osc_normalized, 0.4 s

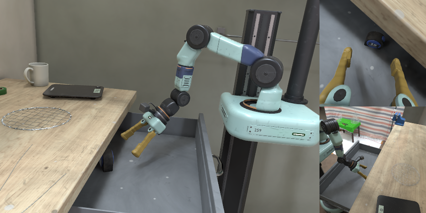R 40 -381 76, 31 -65 -69, -87 -49 7, 100. Camera 853 -251 473, -95 -5 -30, -8 99 8

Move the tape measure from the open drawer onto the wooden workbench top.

[0.020, -0.052, -0.037, -0.018, -0.040, -0.001, -1.00]
